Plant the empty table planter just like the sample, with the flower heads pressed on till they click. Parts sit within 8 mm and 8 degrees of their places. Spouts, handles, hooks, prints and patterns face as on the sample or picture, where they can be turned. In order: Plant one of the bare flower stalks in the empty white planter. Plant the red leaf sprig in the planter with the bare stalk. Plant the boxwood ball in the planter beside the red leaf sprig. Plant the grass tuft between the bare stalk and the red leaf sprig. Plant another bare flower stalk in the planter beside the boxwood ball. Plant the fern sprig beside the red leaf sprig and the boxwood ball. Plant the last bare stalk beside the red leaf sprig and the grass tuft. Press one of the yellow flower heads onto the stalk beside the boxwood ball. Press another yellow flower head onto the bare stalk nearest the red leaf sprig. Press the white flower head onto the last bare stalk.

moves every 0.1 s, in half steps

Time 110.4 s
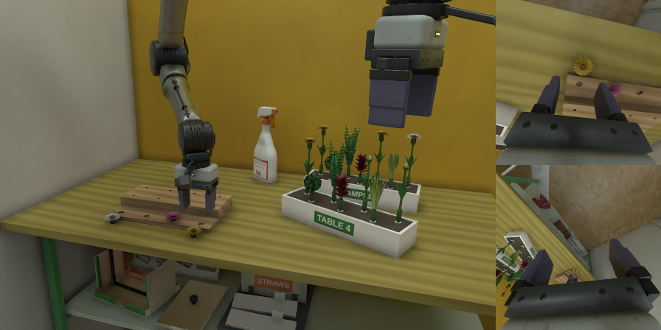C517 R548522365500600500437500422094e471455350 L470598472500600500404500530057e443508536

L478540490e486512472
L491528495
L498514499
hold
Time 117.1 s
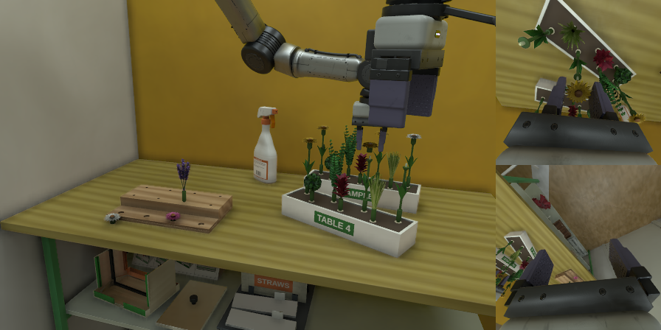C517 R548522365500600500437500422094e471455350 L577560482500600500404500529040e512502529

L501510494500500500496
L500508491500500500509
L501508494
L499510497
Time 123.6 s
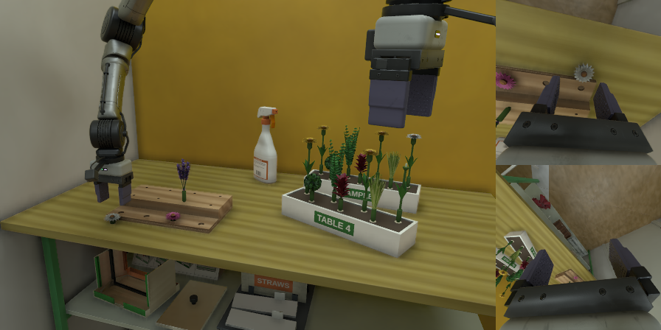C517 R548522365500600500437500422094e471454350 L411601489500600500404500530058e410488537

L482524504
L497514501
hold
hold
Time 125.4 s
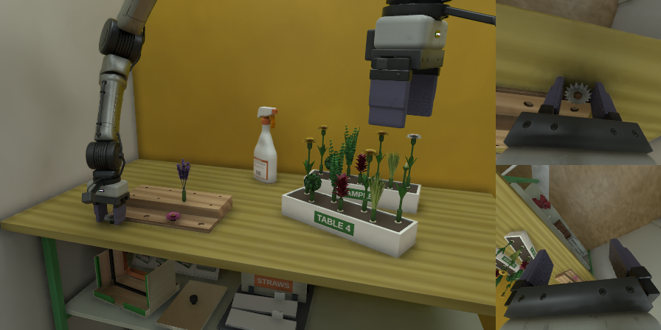C517 R548522365500600500437500422094e471455350 L409614489500600500404500530046e412497529

L500500500500500500497
hold
hold
L500500500500500500497
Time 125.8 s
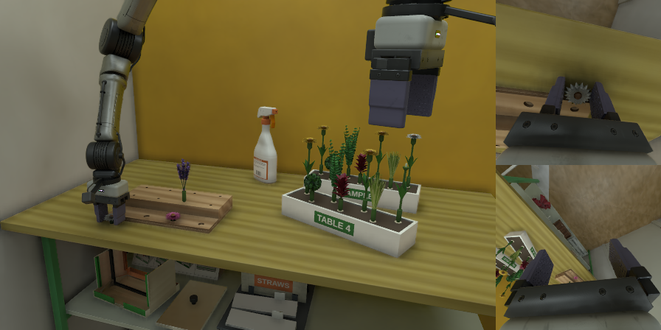C517 R548522365500600500437500422094e471455350 L409614489500600500404500530043e413497529

hold
hold
L500500500500500500497
hold
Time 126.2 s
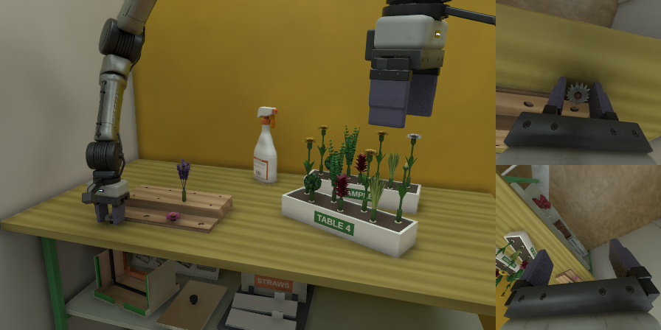C517 R548522365500600500437500422094e471455350 L409614489500600500404500530039e413497529

hold
L502482501
L507464499
L531450497
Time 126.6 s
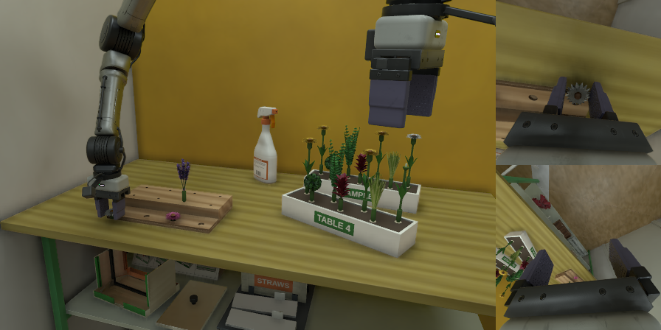C517 R548522365500600500437500422094e470454350 L410609489500600500404500529039e412494531

L560446489
L586444488
L598446487
L603448485
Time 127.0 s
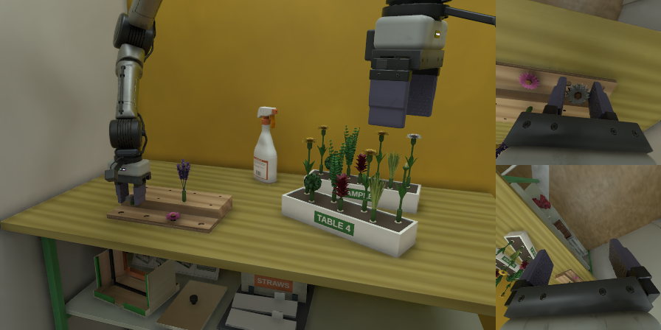C517 R548522365500600500437500422094e470455350 L427598486500600500404500530039e418492541

L606450485
L608452486
L608452486
L608454486
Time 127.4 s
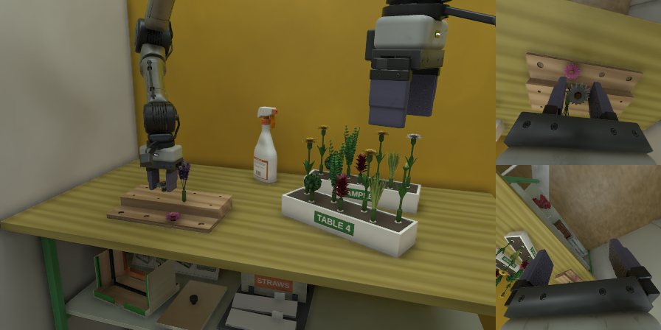C517 R548522365500600500437500422094e470455350 L449587483500600500404500529039e430494547

L606454485
L606454485
L605456486e559520505
L606458485e562520499
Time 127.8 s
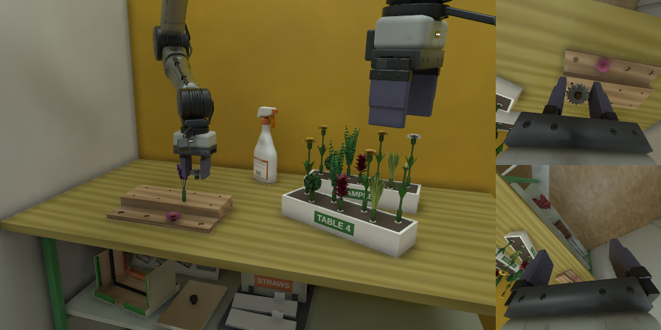C517 R548522365500600500437500422094e470455350 L471578480500600500404500530039e443497550

L606460485e567522498
L608460486e574520494
L608462486e575520493
L611462485e576518486
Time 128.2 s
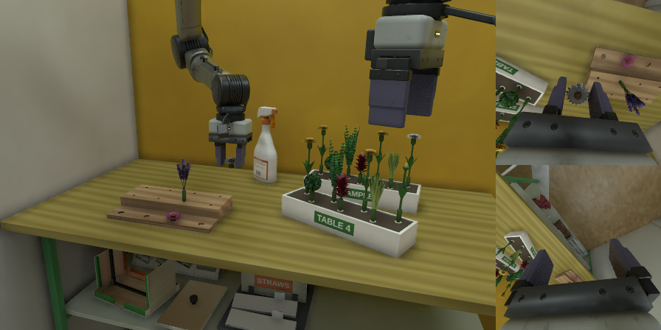C517 R548522365500600500437500422094e470454350 L494570477500600500404500530039e457502549

L611464485e577518485
L608464486e578516481
L610466487e578514478
L611466485
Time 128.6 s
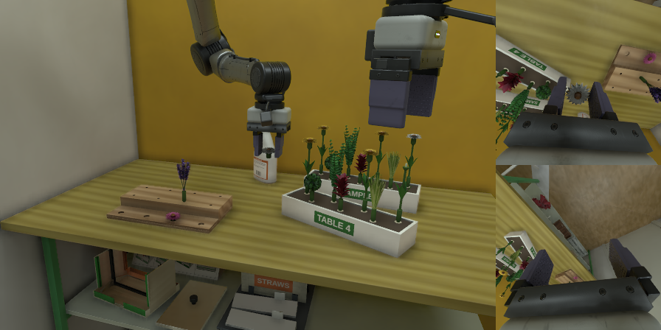C517 R548522365500600500437500422094e470455350 L517562474500600500404500530039e474505545

L611468485
L611470485
L611472485
L611472485e574502460
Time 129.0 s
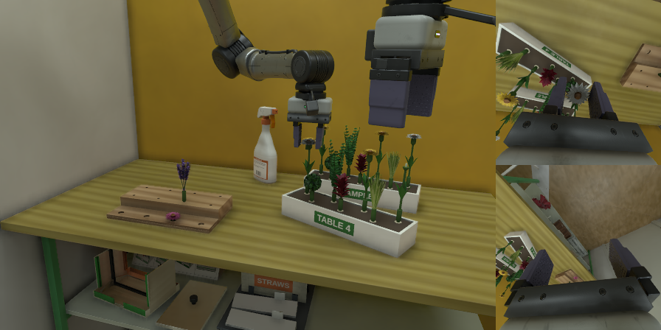C517 R548522365500600500437500422094e470455350 L540556471500600500404500530039e490506539

L611474485e571500457
L611476485e572496455
L613478484e574492451
L613480484
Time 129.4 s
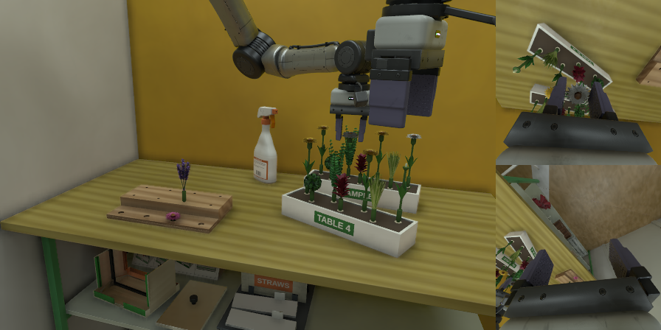C517 R548522365500600500437500422094e470455350 L563551468500600500404500530039e506505529

L613484484
L612490486
L606500485
L586516488
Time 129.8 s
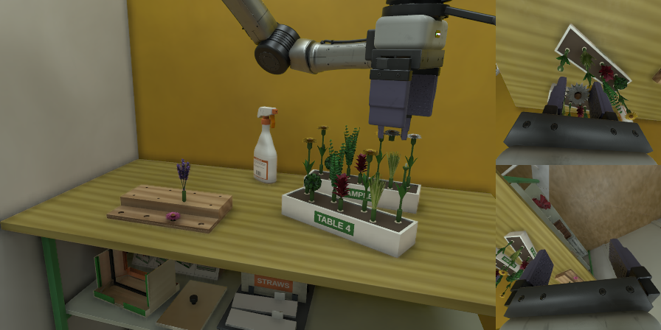C517 R548522365500600500437500422094e470455350 L586550465499600500404500529039e521501517

L562530490
L530536496
L508532498
L499518502
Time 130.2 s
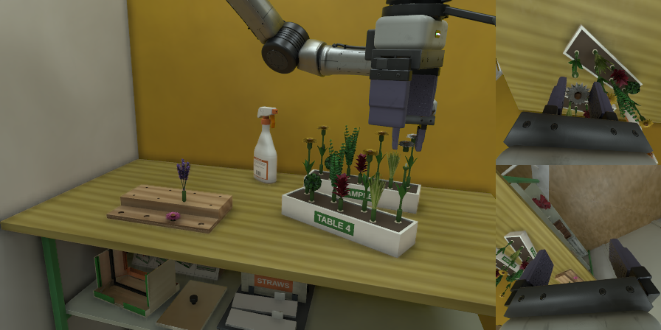C517 R548522365500600500437500422094e471455350 L592556464500600500404500529039e525500510

L500506500
hold
hold
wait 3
L502512501
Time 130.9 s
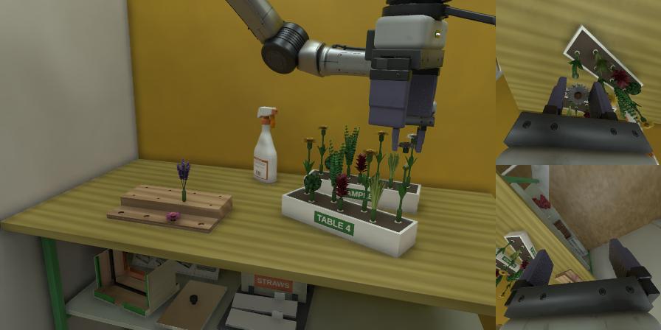C517 R548522365500600500437500422094e470455350 L592556464500600500404500529039e525501510

L504522502
L505524503
L505520503
L503516499
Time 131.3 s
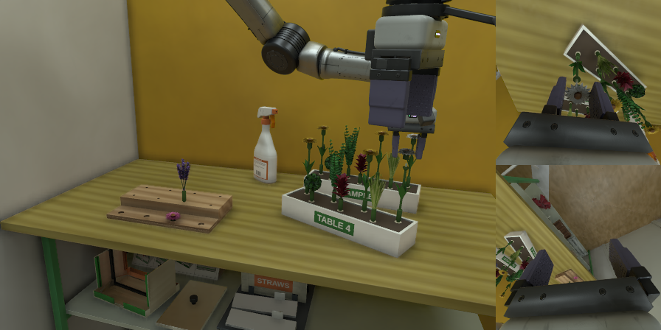C517 R548522365500600500437500422094e470455350 L593561464500600500404500529041e525501508

L501512494500500500496
L500510491500500500509
L501508494
L499510497
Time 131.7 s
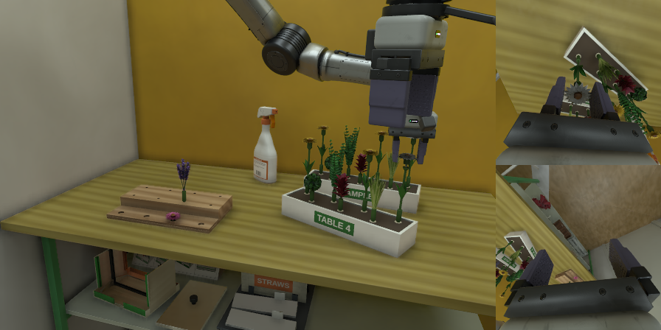C517 R548522365500600500437500422094e470455350 L593563463500600500404500529042e525501506

L500508500
L500504500500500500509
hold
L500500500
hold
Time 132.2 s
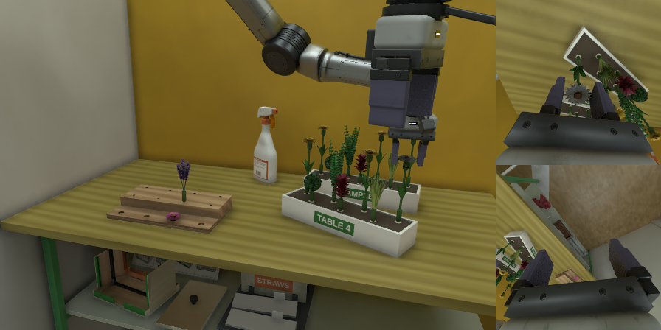C517 R548522365500600500437500422094e470455350 L593564463500600500404500529044e525502506

hold
L500508500500500500506
L497516501
L497518501
L495522502
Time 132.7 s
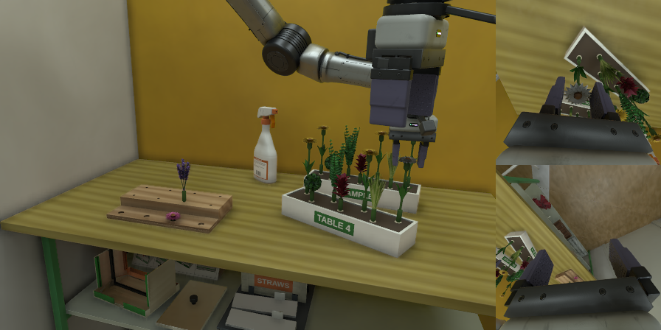C517 R548522365500600500437500422094e470454350 L594565463500600500404500529043e525502505

hold
L490520501
hold
hold
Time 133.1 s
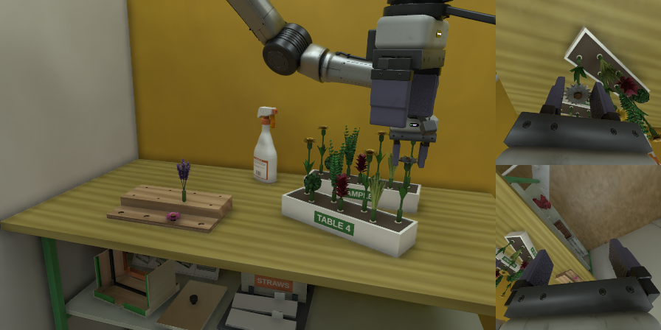C517 R548522365500600500437500422094e471455350 L594565463500600500404500529043e525502505

hold
L489512503
L489506503500500500514
L491504504
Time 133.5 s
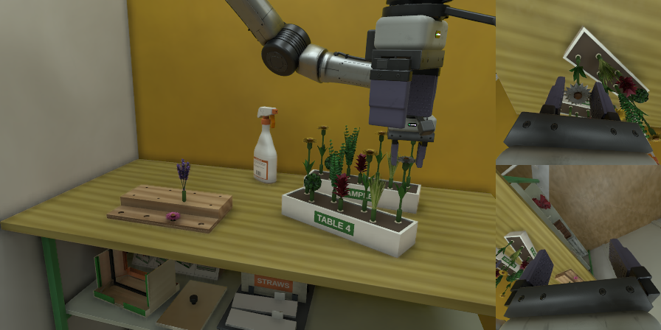C517 R548522365500600500437500422094e470455350 L593565464500600500404500529043e525502506

hold
hold
hold
hold
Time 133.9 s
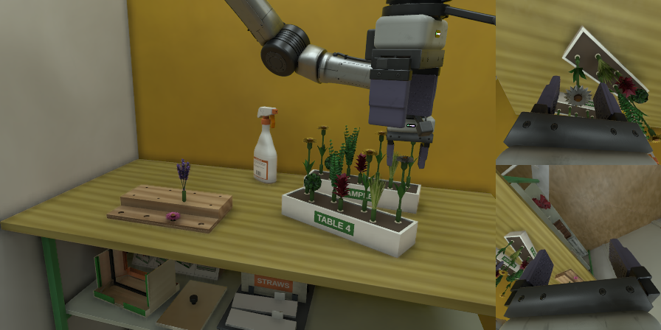C517 R548522365500600500437500422094e471455350 L592565464500600500404500529057e525502506

hold
hold
hold
hold
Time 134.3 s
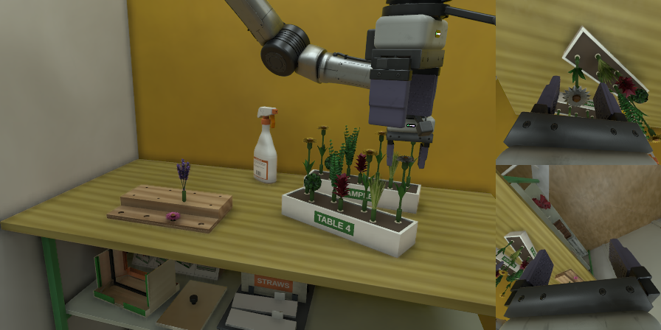C517 R548522365500600500437500422094e471455350 L592565464500600500404500529057e525502506

hold
hold
hold
hold
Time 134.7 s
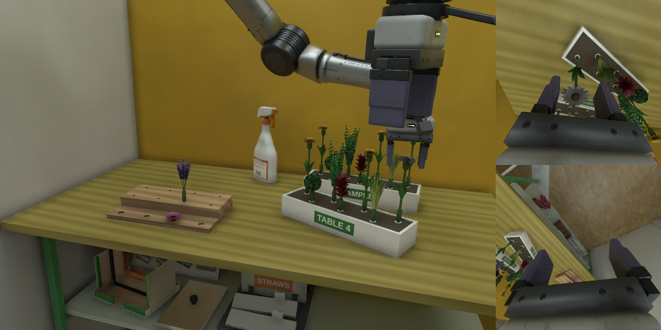C517 R548522365500600500437500422094e470455350 L592565464500600500404500529057e525502506

hold
hold
hold
hold
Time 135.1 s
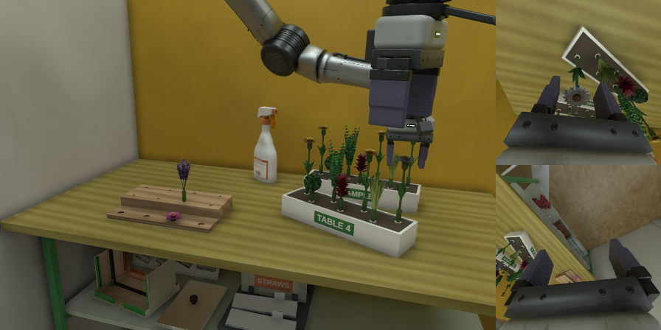C517 R548522365500600500437500422094e470455350 L592565464500600500404500529057e525502506

hold
hold
hold
hold
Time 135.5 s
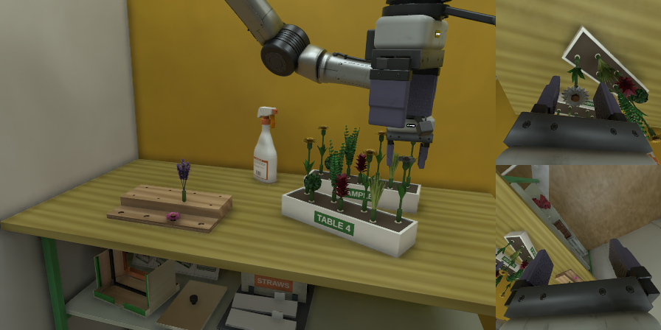C517 R548522365500600500437500422094e470455350 L592565464500600500404500529057e525502506

hold
hold
hold
hold
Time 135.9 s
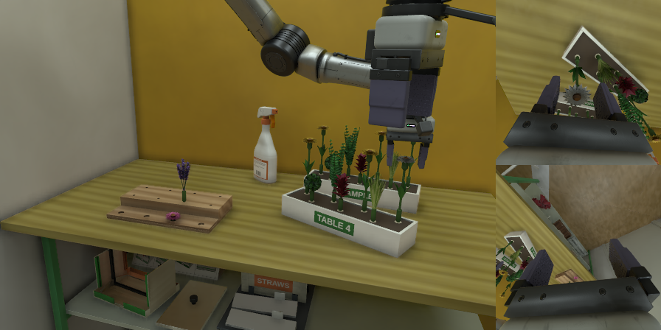C517 R548522365500600500437500422094e470455350 L592565464500600500404500529057e525502506

hold
hold
hold
hold
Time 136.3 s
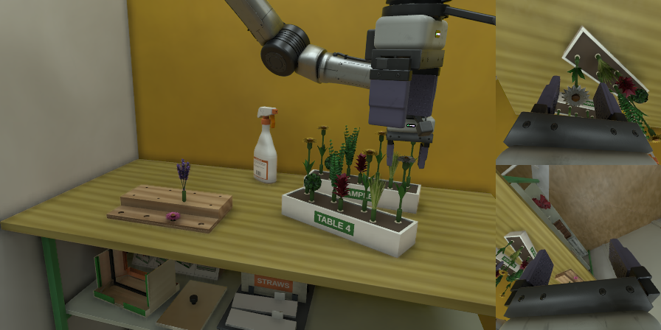C517 R548522365500600500437500422094e470455350 L592565464500600500404500529057e525502506

hold
hold
hold
hold
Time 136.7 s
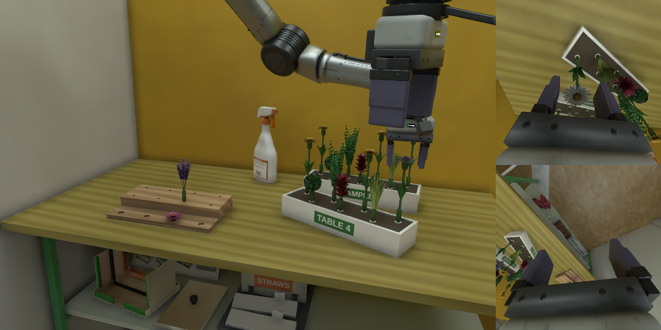C517 R548522365500600500437500422094e470455350 L592565464500600500404500529057e525502506

L500478500
L499454502
L495430513
L487418525e492490548
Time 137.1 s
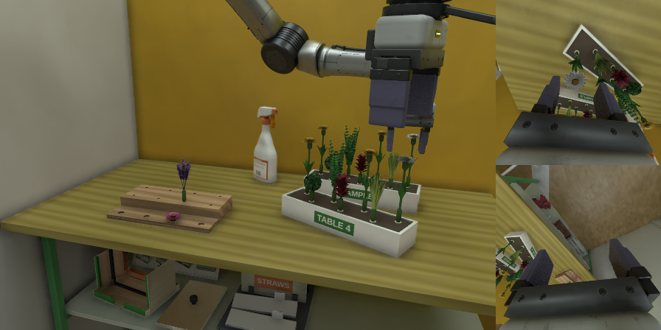C517 R548522365500600500437500422094e470455350 L591555465500600500404500529057e525501510

L476414540
L467420553
L459444564
L457472568
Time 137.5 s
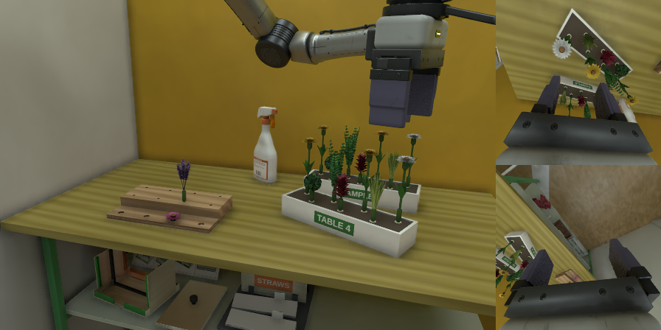C517 R548522365500600500437500422094e470455350 L584540476500600500404500530057e521498525

L461506559
L471524546
L481530526
L492526511
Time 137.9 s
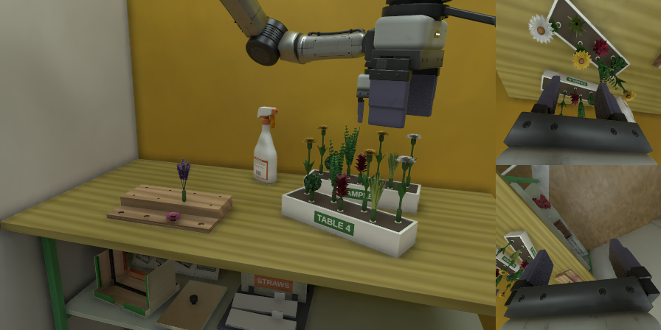C517 R548522365500600500437500422094e471455350 L579545484500600500404500529057e514496534

hold
L500506500
hold
hold
